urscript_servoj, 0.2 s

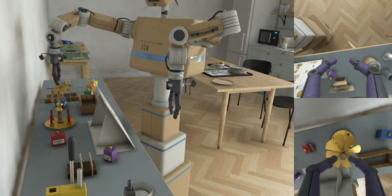R joints 110 33 -127 67 -73 25 -102, 475 -390 275, -1 -1 -100, -72 -69 1, 28, tips 0 -23 146, 0 22 146. L joints 113 46 -122 98 -73 13 13, 400 365 262, 0 0 -100, 61 79 0, 32, tips 0 25 146, 0 -24 147. Torso joints 612. Base. Camera 1244 940 653, -72 -62 -31, -66 75 3
servoj([1.9250, 0.5755, -2.2165, 1.1654, -1.2757, 0.4361, -1.7776]) # right
rq_move(199) # right
set_thumb([0.000, -0.023, 0.146]) # right
set_index([0.000, 0.022, 0.146]) # right
servoj([1.9801, 0.8027, -2.1321, 1.7181, -1.2674, 0.2328, 0.2209]) # left
rq_move(191) # left
set_thumb([0.000, 0.025, 0.146]) # left
set_index([0.000, -0.024, 0.147]) # left
set_torso([0.612])
set_base([0.000, 0.000, 0.0000])

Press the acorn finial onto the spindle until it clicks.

servoj([1.9933, 0.6054, -2.1843, 1.2658, -1.3344, 0.4283, -1.7324]) # right
rq_move(194) # right
set_thumb([0.000, -0.025, 0.146]) # right
set_index([0.000, 0.024, 0.146]) # right
servoj([1.9804, 0.8035, -2.1320, 1.7194, -1.2675, 0.2322, 0.2215]) # left
rq_move(190) # left
set_base([0.000, 0.000, -0.0001])
